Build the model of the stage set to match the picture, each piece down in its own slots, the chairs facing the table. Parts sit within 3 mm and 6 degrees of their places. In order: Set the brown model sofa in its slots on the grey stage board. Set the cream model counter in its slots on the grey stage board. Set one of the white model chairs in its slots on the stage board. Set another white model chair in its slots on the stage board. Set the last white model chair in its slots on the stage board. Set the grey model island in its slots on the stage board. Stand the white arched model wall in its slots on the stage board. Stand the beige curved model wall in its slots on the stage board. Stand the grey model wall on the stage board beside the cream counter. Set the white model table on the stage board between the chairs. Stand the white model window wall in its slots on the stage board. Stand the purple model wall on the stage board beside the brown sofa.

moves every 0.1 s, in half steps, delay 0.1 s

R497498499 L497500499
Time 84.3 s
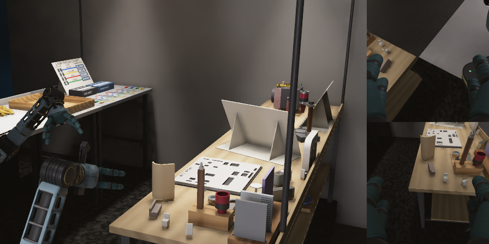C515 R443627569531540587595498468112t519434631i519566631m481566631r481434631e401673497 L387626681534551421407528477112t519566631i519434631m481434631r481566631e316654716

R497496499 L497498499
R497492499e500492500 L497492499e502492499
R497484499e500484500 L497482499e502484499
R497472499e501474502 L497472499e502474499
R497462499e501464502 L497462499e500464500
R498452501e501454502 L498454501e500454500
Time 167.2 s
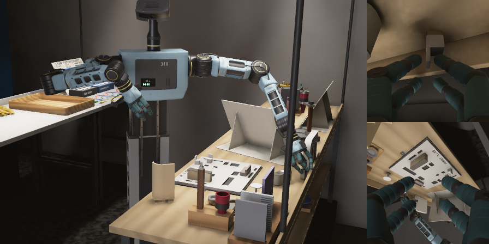C515 R462614715549583526454499589034t518475631i519525631m481525631r481475631e367586730 L642682744539583460572500569013t519514631i519485631m481485631r481515631e593583815

Lt500495500i500505500m500505500r500495500
Lt500495500i500505500m500505500r500495500
Lt500495500i500505500m500505500r500495500
Lt500500499i500500499m500505500r500495500
Lt500494497i500510495m500508496r500492496
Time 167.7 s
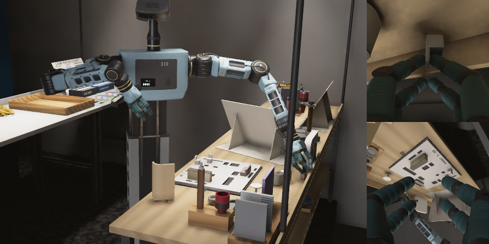C515 R462614715549583526454499589034t518475631i519525631m481525631r481475631e367586730 L642681744539583460572500569002t519508632i519490632m481492631r481508631e593583815

Lt500484491i500526485m500522486r500478486
Lt500475484i500537473m500534473r500466473
Lt500473483i500538471m500535471r500465471
L498496501t500474483
L496484502500506500500
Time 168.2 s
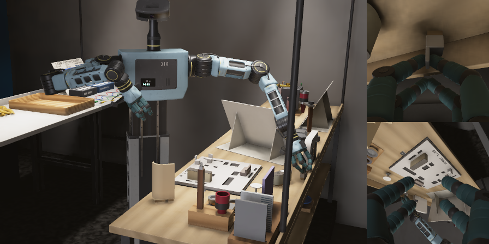C515 R462614715549583526454499589034t518475631i519525631m481525631r481475631e367586730 L642682744539583460572500569000t519507630i519492630m481495630r481505630e593583815

L496470502500514500500t500475484
L490456508499530498500
L482448510499548498500
L467446516499568498500
L456448520498580496500
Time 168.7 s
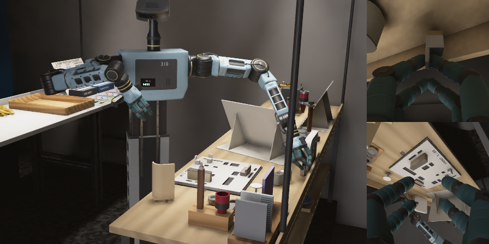C515 R462614715549583526454499589034t518475631i519525631m481525631r481475631e367586730 L641676744534583456580499560000t519507630i519492630m481495630r481505630e593581820

L445450521498588496500
L436456521495592496500
L431458520495594498500
L426464520493596499500
L425468521493596499500
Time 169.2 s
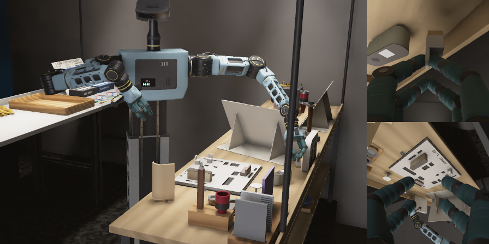C515 R462614715549583526454499589034t518475631i519525631m481525631r481475631e367586730 L631668748508583444599497510000t519506630i519492630m481495630r481505630e591579831

L423474522493596499500
L425478525496594500500
L425480525496594500500
L424482523496594502500
L422484524496594502500
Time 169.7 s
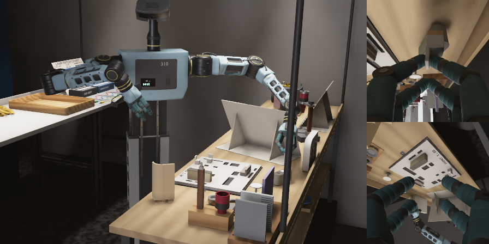C515 R462614715549583526454499589034t518475631i519525631m481525631r481475631e367586730 L617663752474581447587495451000t519506630i519492630m481495630r481505630e590580833

L422486524496594502500
L422488524496594502500
L422490524498594501500
L422492524499594503500
L420494525499594503500
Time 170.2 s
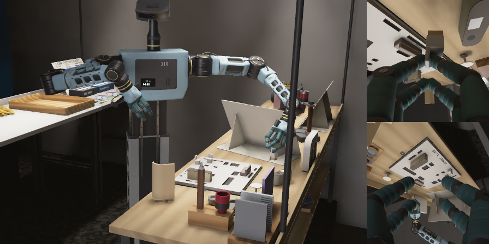C515 R463614715549583526454499589034t518475631i519525631m481525631r481475631e367586730 L602661757448580469543493410000t519506630i519492630m481495630r481505630e592579828

L419496524499594503500
L419498524499594503500i500538470
L419498524499594503500
L419500524500594504500
L419500524500594504500e507498446
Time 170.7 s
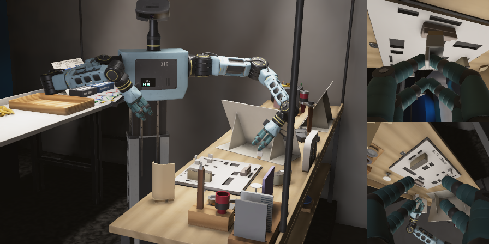C515 R462614715549583526454499589034t518475631i519525631m481525631r481475631e367586730 L587660762439579504484492402000t519506630i519492630m481495630r481505630e593580821

L418502525500594504500e504496441
L419502524502592504500
L418504525502592504500
L418506525502592504500
L418510525502592504500
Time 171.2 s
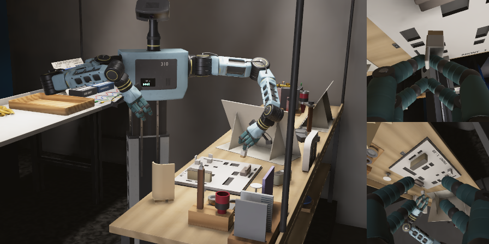C515 R462614715549583526454499589034t518475631i519525631m481525631r481475631e367586730 L572661767450577540430491429000t519506630i519492630m481495630r481505630e594579811

L418512525500592504500
L419516524502592504500
L419520524502592504500
L421526523502590504500e471514402
L426532523502588504500e466516400
